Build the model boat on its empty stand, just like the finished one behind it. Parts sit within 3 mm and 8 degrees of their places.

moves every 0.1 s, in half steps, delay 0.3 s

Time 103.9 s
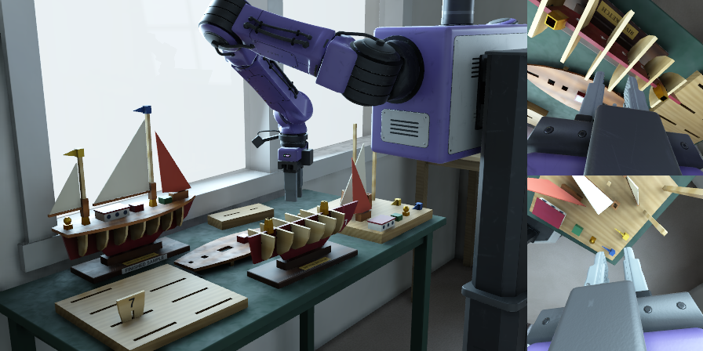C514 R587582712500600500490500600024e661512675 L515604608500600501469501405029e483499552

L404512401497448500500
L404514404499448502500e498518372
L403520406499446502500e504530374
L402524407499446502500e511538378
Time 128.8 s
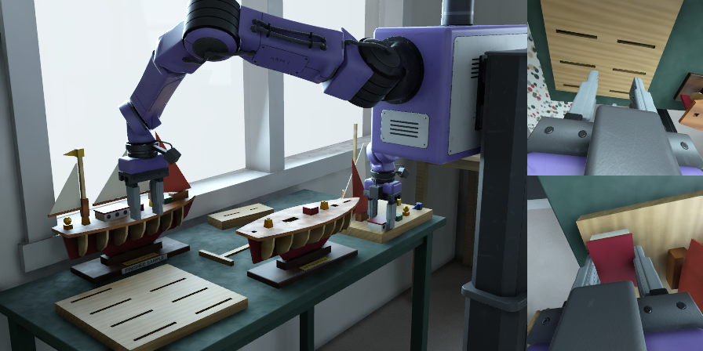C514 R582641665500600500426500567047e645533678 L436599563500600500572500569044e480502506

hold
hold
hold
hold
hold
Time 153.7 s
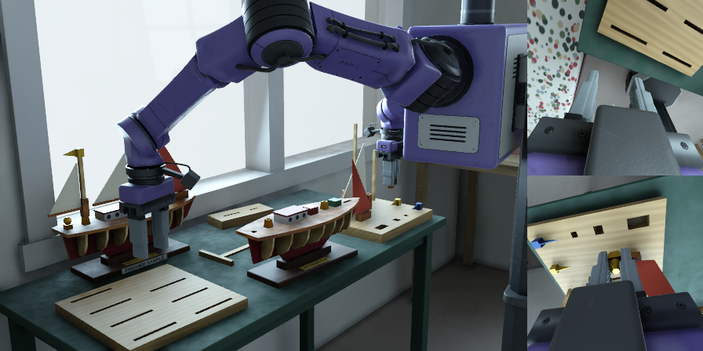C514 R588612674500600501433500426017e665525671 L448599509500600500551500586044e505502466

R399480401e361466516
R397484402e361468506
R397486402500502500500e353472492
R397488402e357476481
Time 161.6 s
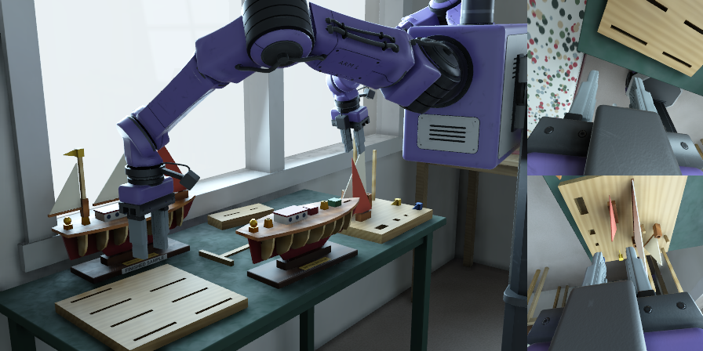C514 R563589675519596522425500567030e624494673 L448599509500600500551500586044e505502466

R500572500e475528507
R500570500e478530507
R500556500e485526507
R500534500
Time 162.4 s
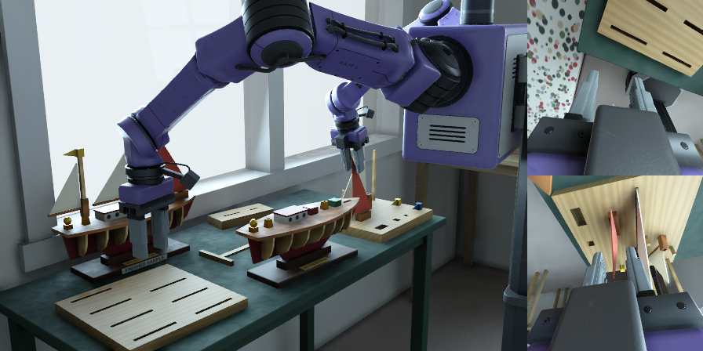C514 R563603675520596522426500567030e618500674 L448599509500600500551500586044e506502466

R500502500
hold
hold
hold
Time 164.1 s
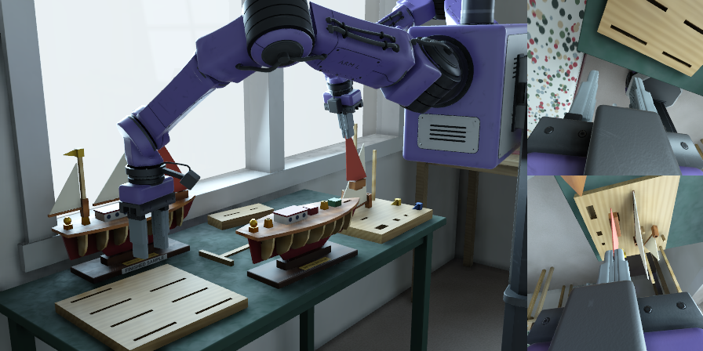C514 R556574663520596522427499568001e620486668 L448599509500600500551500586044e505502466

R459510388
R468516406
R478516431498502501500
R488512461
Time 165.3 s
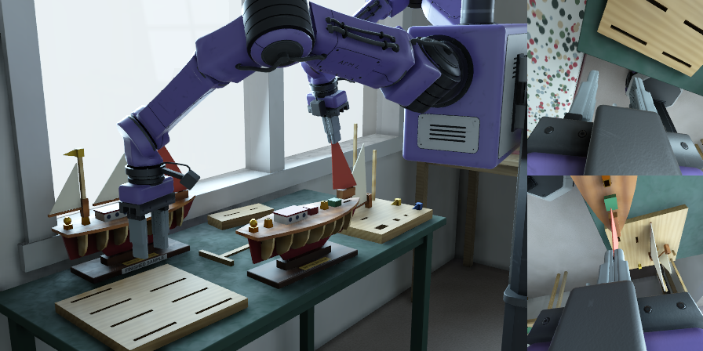C514 R544573633521596520430500572001e597478653 L448599509500600500551500586044e505502466

R501512502
R501514502e499506506
R500516500e499508506
hold
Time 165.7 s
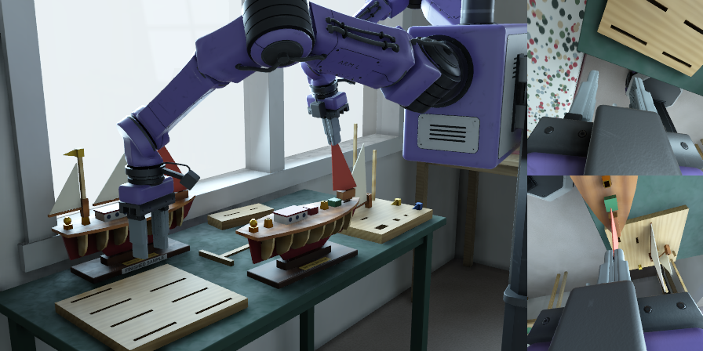C514 R544574633521596520430500572001e597479653 L448599509500600500551500586044e505502466

hold
R501504502
hold
hold
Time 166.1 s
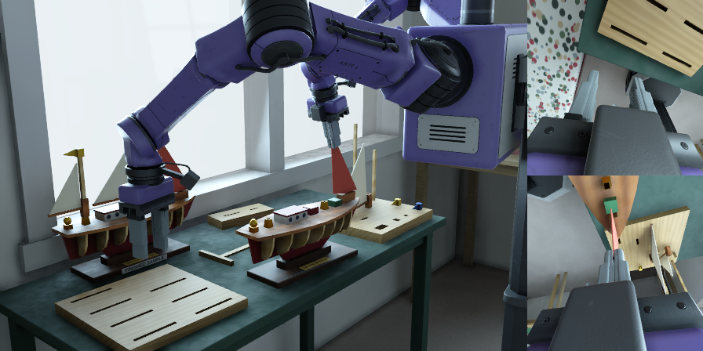C514 R544576633521596520430500572001e596480654 L448599509500600500551500586044e505502466

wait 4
R503506500
R503508500
hold
R501506502
hold
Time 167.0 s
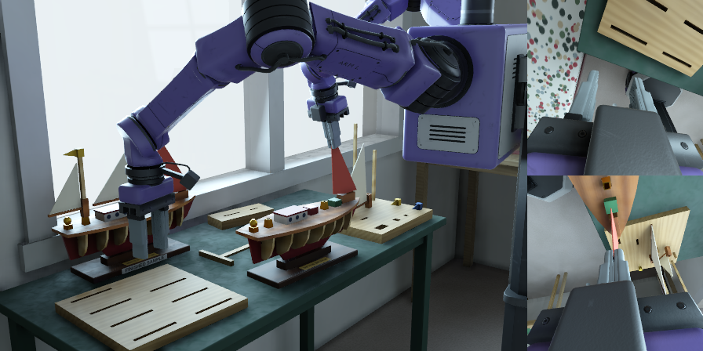C514 R544576633521596520430500572001e597480654 L448599509500600500551500586044e506502466

hold
R501504502500500500523
hold
hold
hold
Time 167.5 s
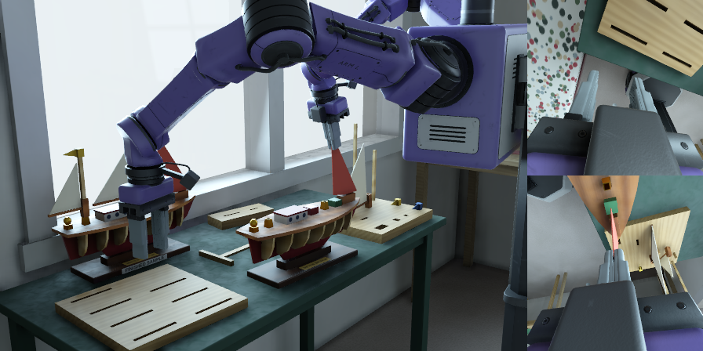C514 R544577633520596520430500572001e596481654 L448599509500600500551500586044e506502466

hold
hold
hold
R500482500
R500460500
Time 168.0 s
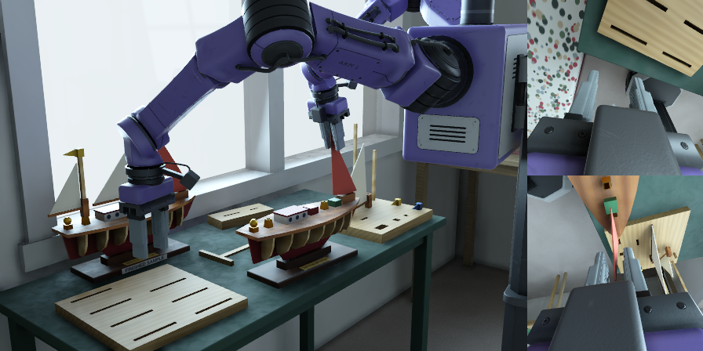C514 R544577633520596520430500572024e596481654 L448599509500600500551500586044e506502466

R500436500
R502424503502500499510e534466492
R509434518
R516450538
R529466571
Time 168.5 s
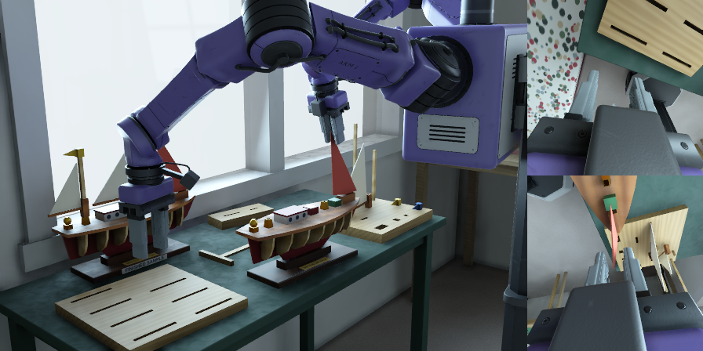C514 R544573633520596520430500572024e599478653 L448599509500600500551500586044e506502466

R537474598
R542482617497500502500e587518551
R541492622494500505500e591532556
R538504625493498508500e591544556
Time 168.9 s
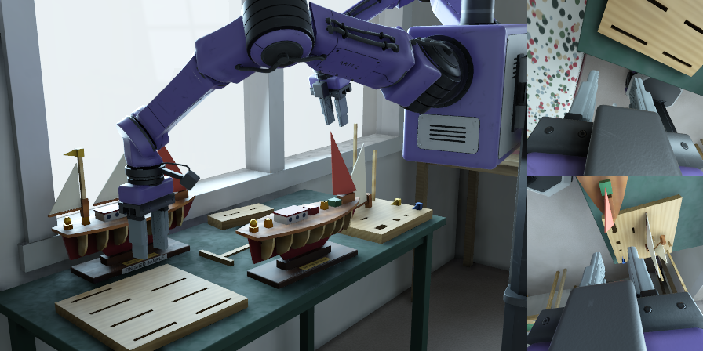C514 R546562636521596521430499572034e606475655 L448599509500600500551500586044e505502466

R536512626493498508500e582550548
R533516626493496508500e576554543
R531520625493496508500e568554536
R531524625493496508500e559554531
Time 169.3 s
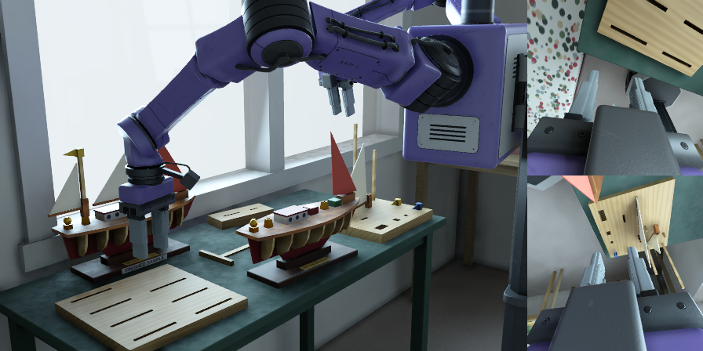C514 R553559658518597518430500572034e621479664 L448599509500600500551500586044e505502466

R529526626493498508500e549552525
R529528626493498508500e541550521
R529528626493498508500e531546517
R528530625493496508500e521542514
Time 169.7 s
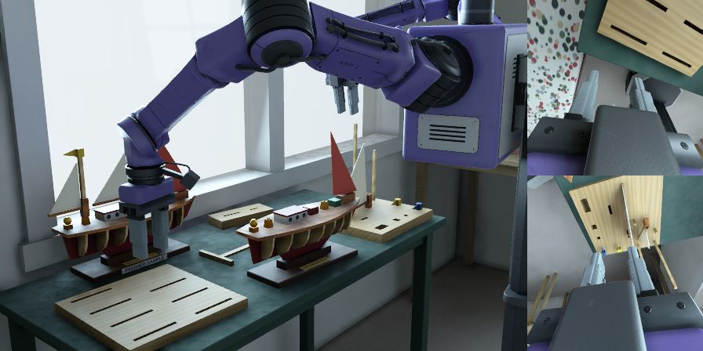C514 R558562679513598513429500570034e633489671 L448599509500600500551500586044e505502466

R528530625493498508500e511536511
R528530625493498508500e499532511
R526530626493498508500
R526530626492496509500
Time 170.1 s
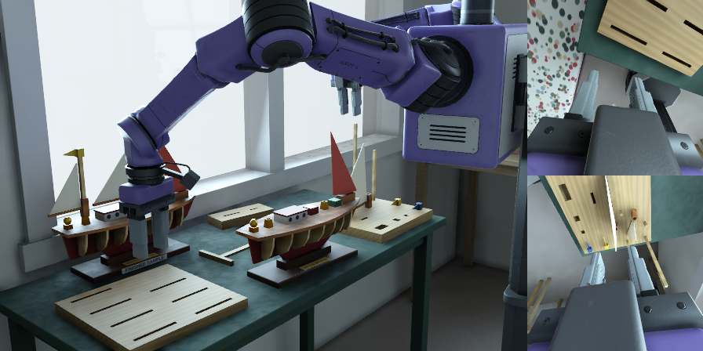C514 R563566700509599509428500569034e639497674 L448599509500600500551500586044e506502466

R526530626493496508500
R525530625495498509500
R524530620496498508500
R518526599
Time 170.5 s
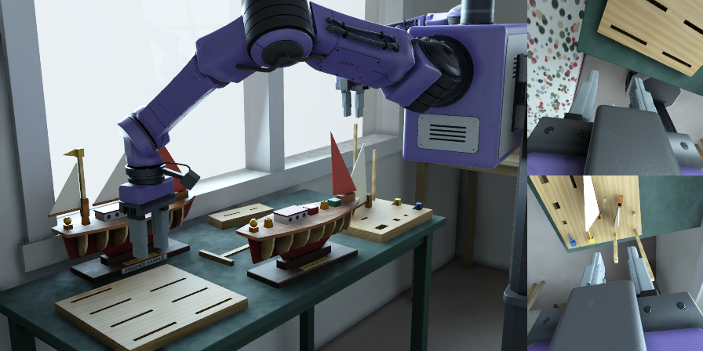C514 R568570718505600504427501568034e637503676 L448599509500600500551500586044e506502466

R514522577
R507514545
R501508522
hold
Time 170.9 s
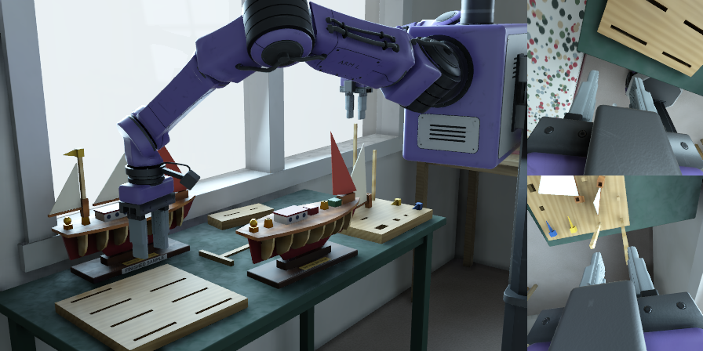C514 R573575741500600499426501567034e626508677 L448599509500600500551500586044e506502466

hold
hold
hold
hold
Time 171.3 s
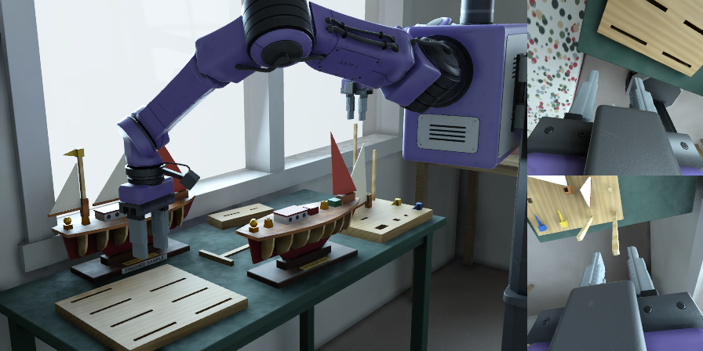C514 R574577747500600500426500567034e620512677 L448599509500600500551500586044e505502466

R500516500
R499530498
R499550498
R497560500
R498558501
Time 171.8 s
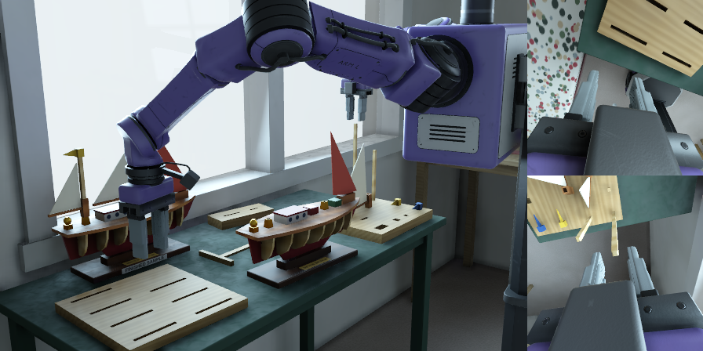C514 R574577747499600500426499567034e620512677 L448599509500600500551500586044e505502466

R498546501
R500528500
hold
R500504500
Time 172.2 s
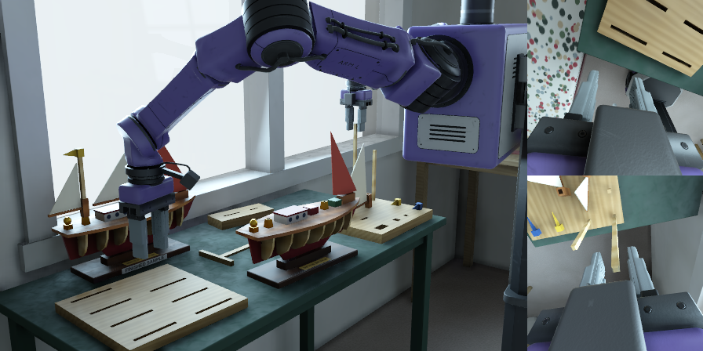C514 R573587747500600500425500567034e619516678 L448599509500600500551500586044e505502466

R500502500500500500466
hold
hold
hold
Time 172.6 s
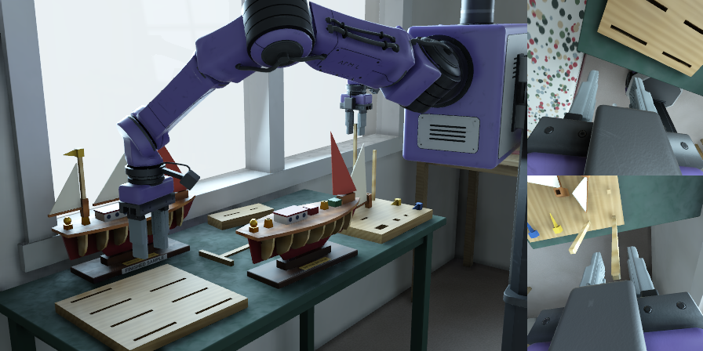C514 R574589746500600500426499567034e618517678 L448599509500600500551500586044e505502466

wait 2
R500488500
R500476500
R500460500
R500450500
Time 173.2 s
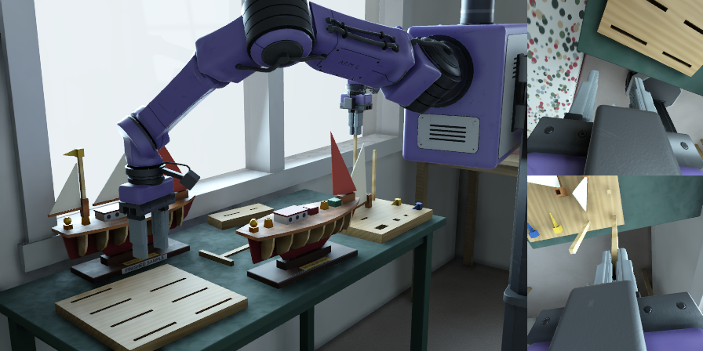C514 R573589746500600500426500567008e618517678 L448599509500600500551500586044e505502466

R500436500
R496426495e515470496
R482424473
R465426448
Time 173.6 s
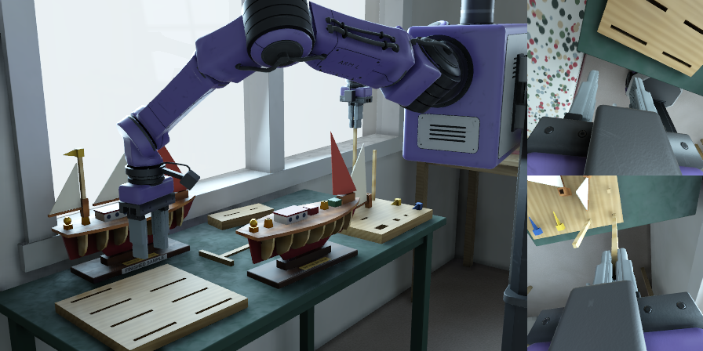C514 R573582746500600500426499567008e619514677 L448599509500600500551500586044e505502466

R449432421
R437440405
R431448394
R428456389
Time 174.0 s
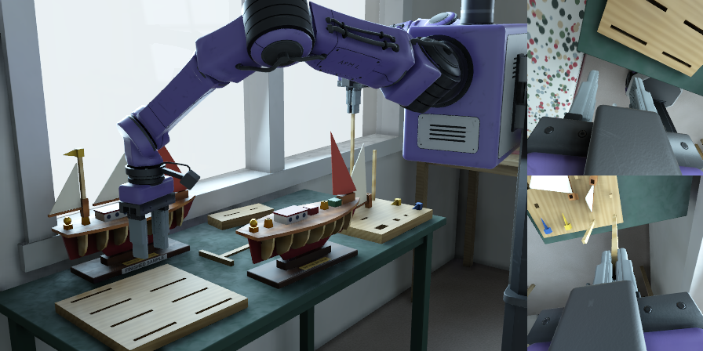C514 R570569742500600501426499567008e623508677 L448599509500600500551500586044e505502466

R431460384499502498500e503462488
R436466380
R443470377498504501500
R448474373498504501500
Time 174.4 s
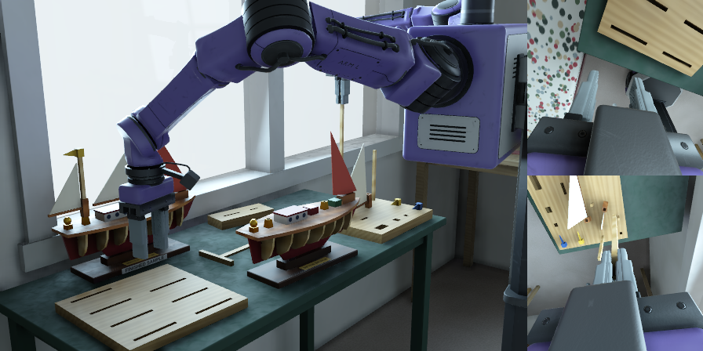C514 R558560724500600501426499567008e626500675 L448599509500600500551500586044e505502466

R455478368
R461482366e494464482
R466488364497502500500e492468483
R470492362497504500500e491468482
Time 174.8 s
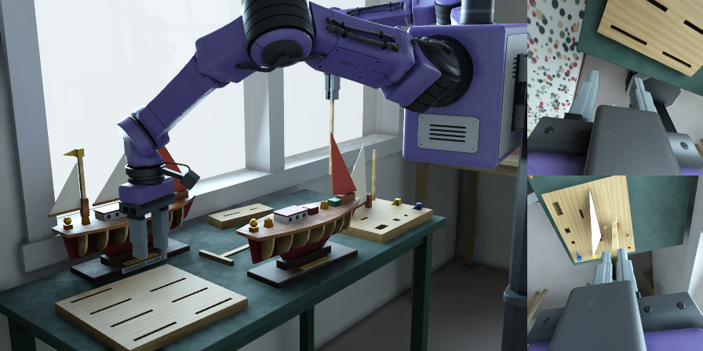C514 R550555706500600501427499568008e627494673 L448599509500600500551500586044e505502466

R474494361e487464480
R478496360e482462476
R483498359500502500500e481462475
R486500360500504500500e475462471
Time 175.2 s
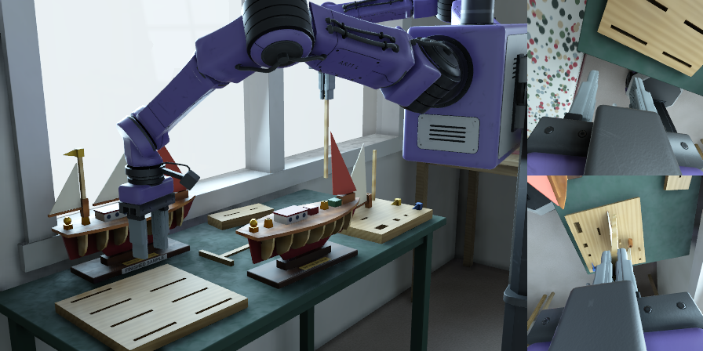C514 R543552681500600501428499569008e626488670 L448599509500600500551500586044e505502466

R486500360e470462468
R486500360497504500500e465462464
R487502361e460462460
R488502366497502500500e457462457
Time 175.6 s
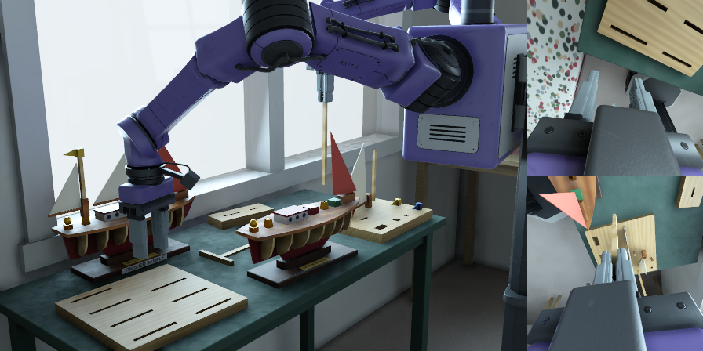C514 R540551661500600501429499570008e623482666 L448599509500600500551500586044e505502466

R490504385e460468460
R492504410e467476467
R494504446e480488480
hold
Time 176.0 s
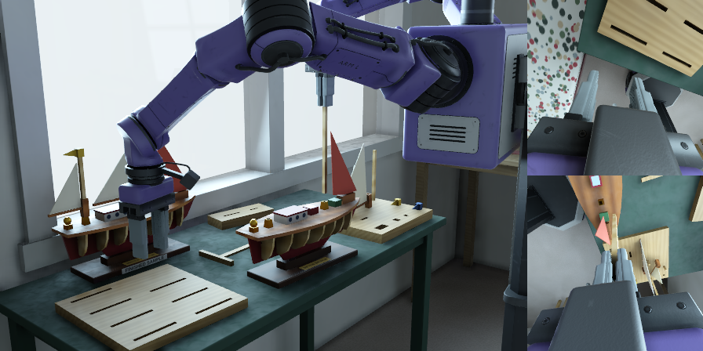C514 R538551635500600501430499572008e616476660 L448599509500600500551500586044e506502466

hold
hold
R500502500
hold
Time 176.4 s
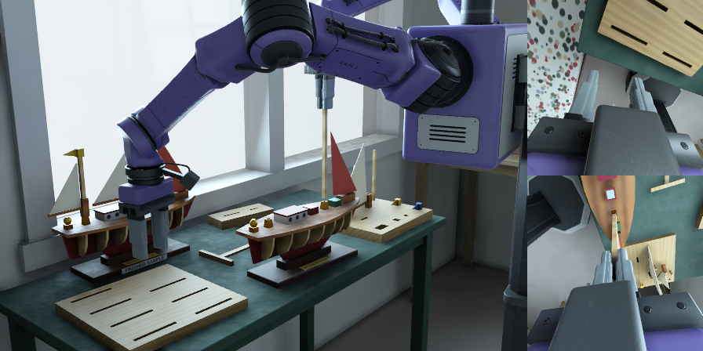C514 R537551626500600500430500572008e612473656 L448599509500600500551500586044e505502466

hold
hold
R500502500
hold
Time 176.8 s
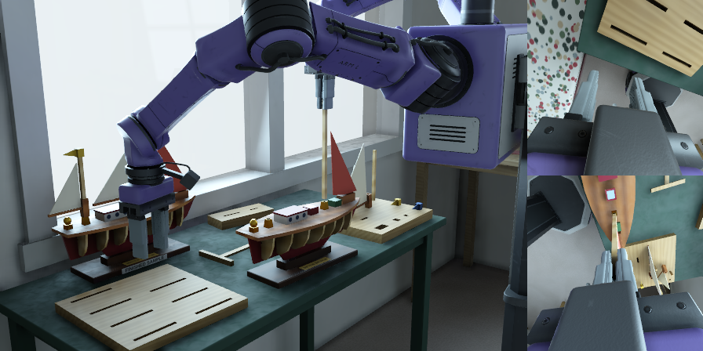C514 R537551626500600500430500572008e612473656 L448599509500600500551500586044e505502466

hold
R500504500
R500506500
R500510500
R502512499
R503514500
R503516500
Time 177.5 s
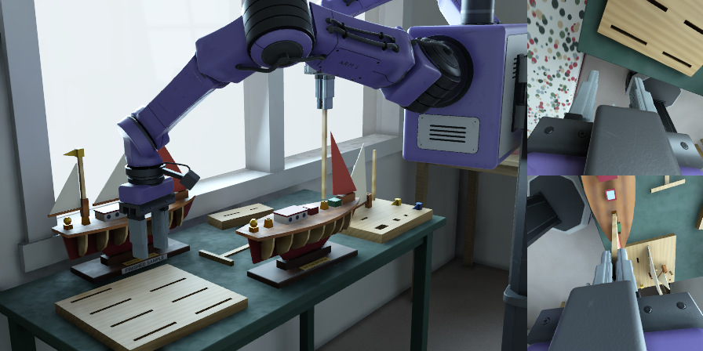C514 R537551626500600500430500572008e611473656 L448599509500600500551500586044e506502466

hold
R500508500
hold
hold
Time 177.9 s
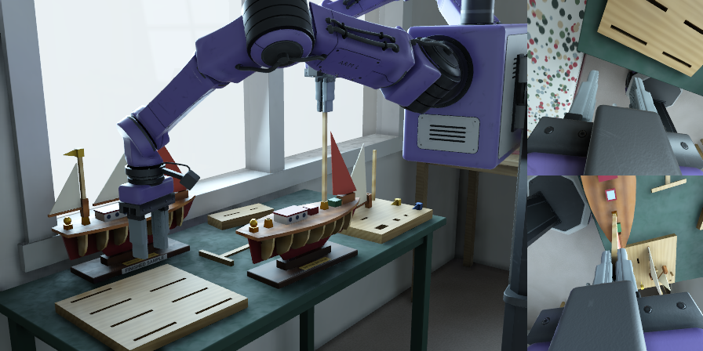C514 R537553626500600500430500572008e611473656 L448599509500600500551500586044e506502466

hold
R500518500
R500532500
R500538500
R500532500
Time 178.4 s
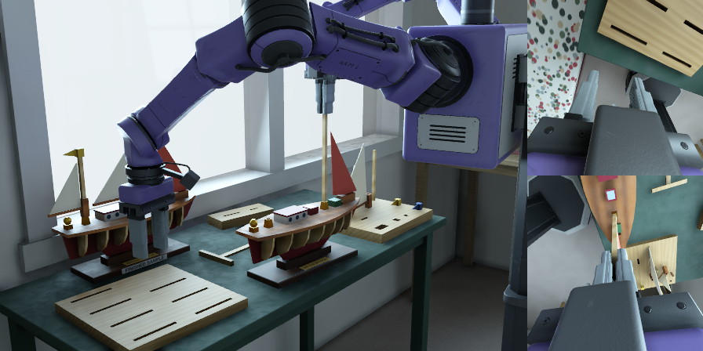C514 R537554626500600500430500572008e611474656 L448599509500600500551500586044e506502466

R500520500
hold
hold
hold
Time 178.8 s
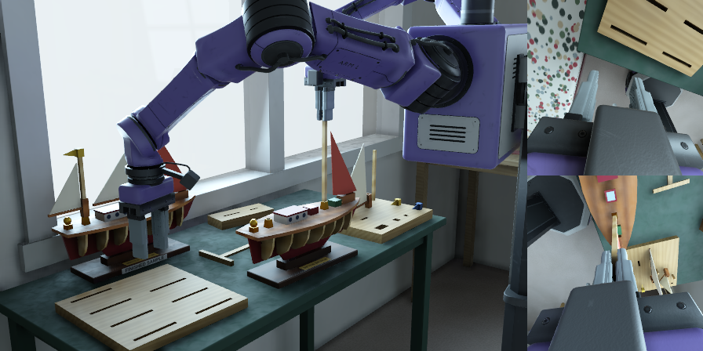C514 R537559626500600500430500572008e609475656 L448599509500600500551500586044e506502466

R500504500500500500518
hold
hold
hold
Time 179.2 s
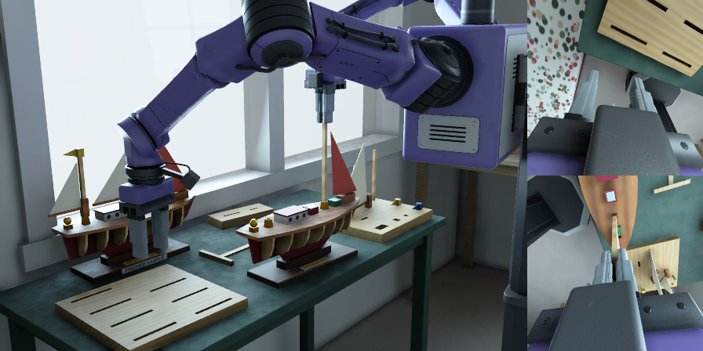C514 R537560626500600500430500572008e609475656 L448599509500600500551500586044e506502466

hold
hold
R501474502
R501446502e521484494
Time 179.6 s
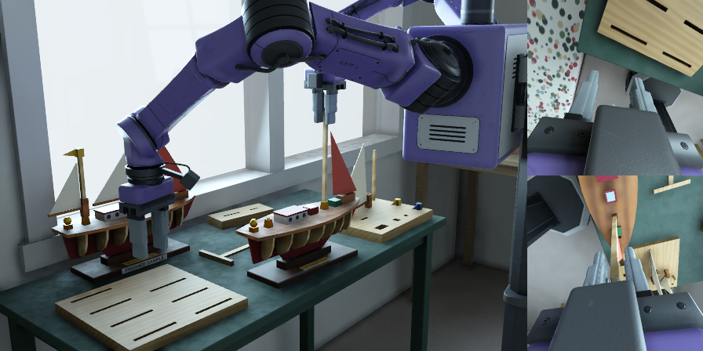C514 R537560626500600500430500572026e608475656 L448599509500600500551500586044e506502466

R500416500e530476490
R502402499e529474485
R502394499e530470480
R500392500e527470476
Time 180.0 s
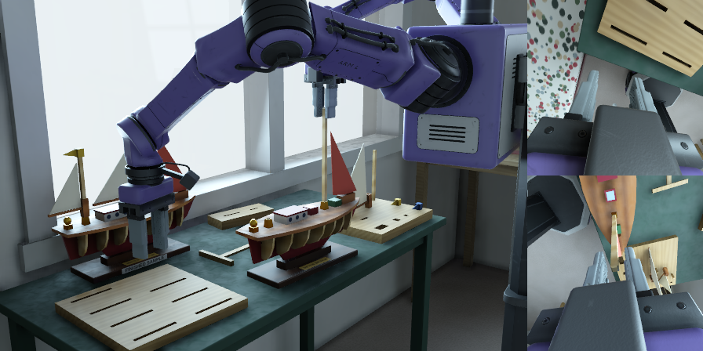C514 R537555626500600500430500572026e610474656 L448599509500600500551500586044e506502466

R500392500e523470475
R500392500e519470473
R502392499e515472471
R502400499
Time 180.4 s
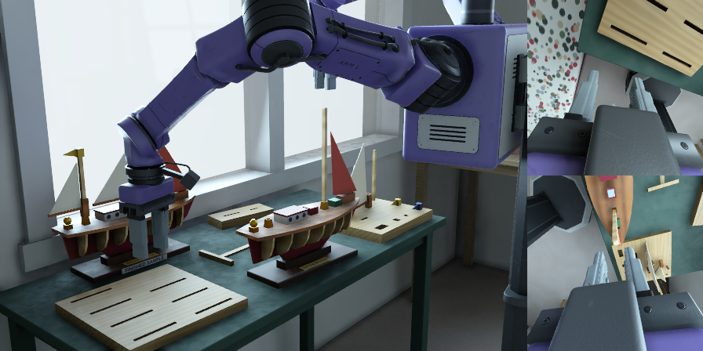C514 R537539626500600500430500572026e615470654 L448599509500600500551500586044e505502466

R500430500
R500464500
hold
hold
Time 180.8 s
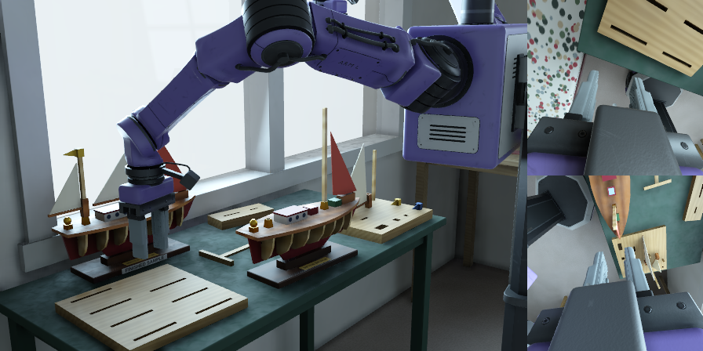C514 R537518626500600500430500572026e618465649 L448599509500600500551500586044e505502466

hold
hold
hold
hold
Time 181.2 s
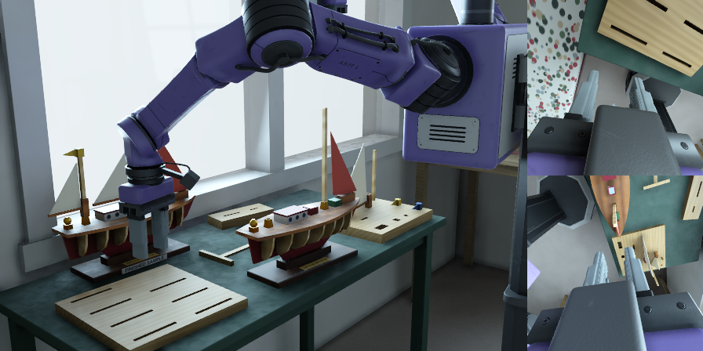C514 R537515626500600500430500572026e618464647 L448599509500600500551500586044e505502466

hold
R501504502
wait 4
R502512516501502502500
R505536556504504499500e514508515
R515572612507504500500e526518531
R533610664510504497500e540530545
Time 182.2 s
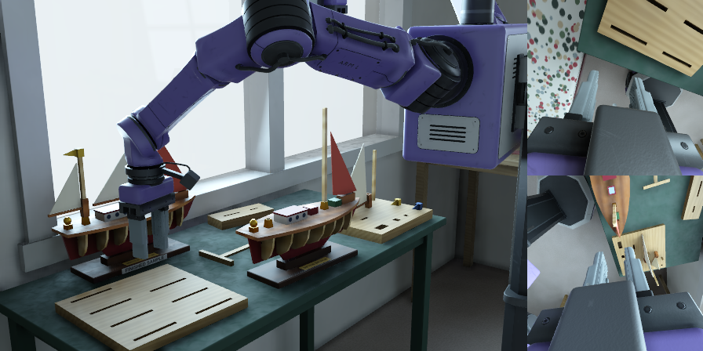C514 R537516626500600500430500572026e618464648 L448599509500600500551500586044e506502466

R559644692511500494500e551540557
R583664691510494490500e558548559
R597664663507490487500e556548553
R593642618506488488500e549542541
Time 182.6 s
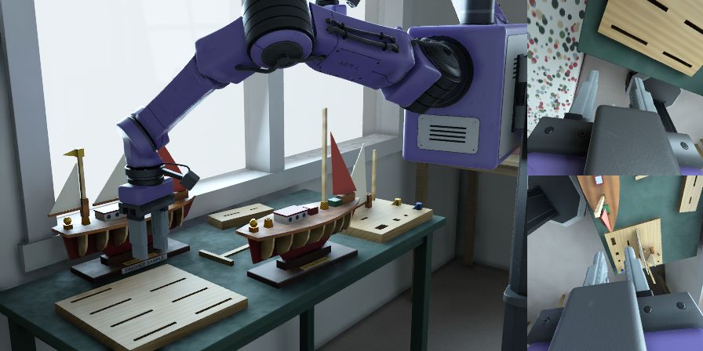C514 R538522636500600503432498573026e622467652 L448599509500600500551500586044e506502466

R570600572504490492500e535530526
R538556534502494496500
hold
R504508502
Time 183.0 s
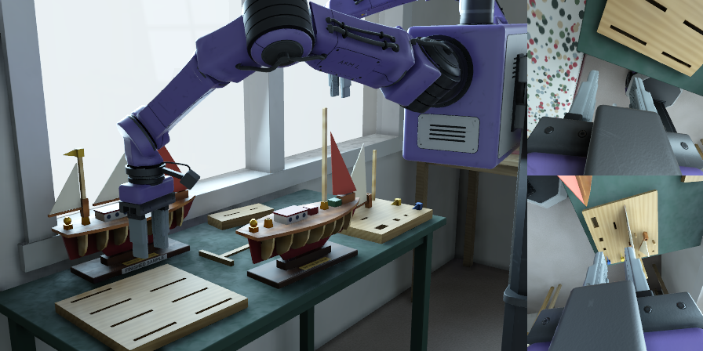C514 R553551669506600508429499570026e630475662 L448599509500600500551500586044e505502466

hold
hold
R509516518500500500504
R516534538
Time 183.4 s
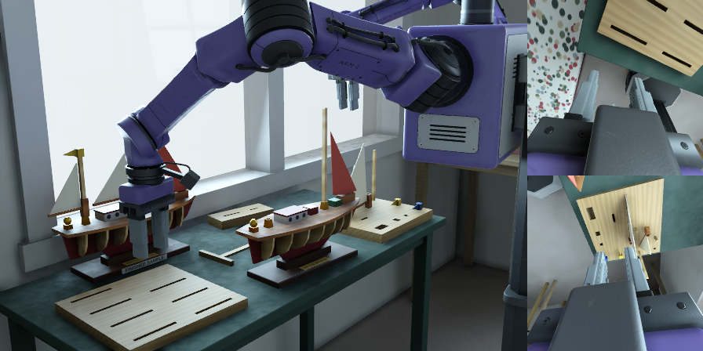C514 R558558673508599508427500568026e633478664 L448599509500600500551500586044e505502466

R526556563
R534572580
R539580591
R542584594e523554530
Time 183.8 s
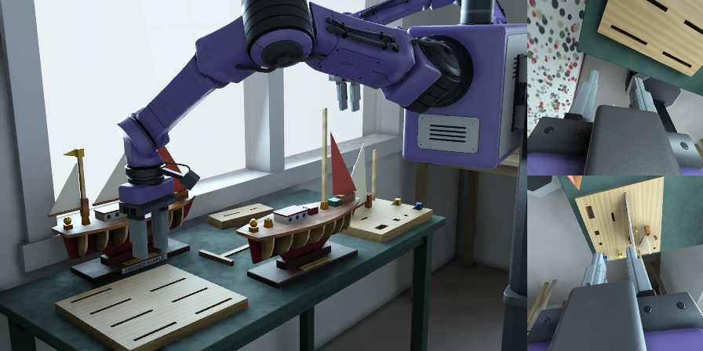C514 R559559674508599509427500568030e634479665 L448599509500600500551500586044e505502466

R542582591e519554528
R540578588e514552525
R533566576e509540518
R525552559e507530512
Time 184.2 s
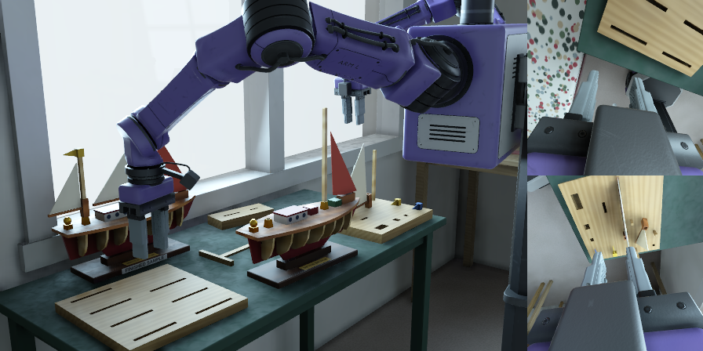C514 R565572690508599508427500568030e637487669 L448599509500600500551500586044e506502466

R514530535e505516506
Re504506502
hold
hold
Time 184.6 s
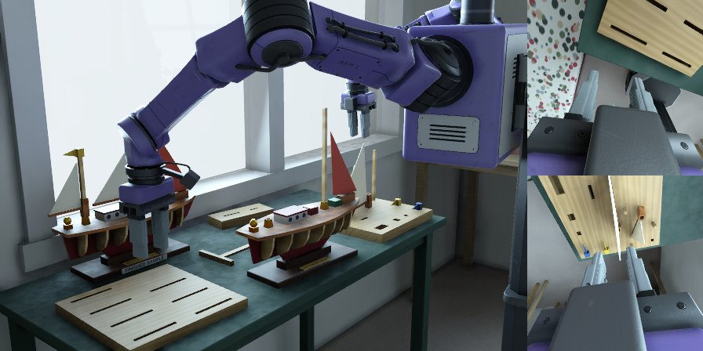C514 R571584703508599508427500568030e638495673 L448599509500600500551500586044e505502466

hold
R500504500
R500510500
R500522500500502500500
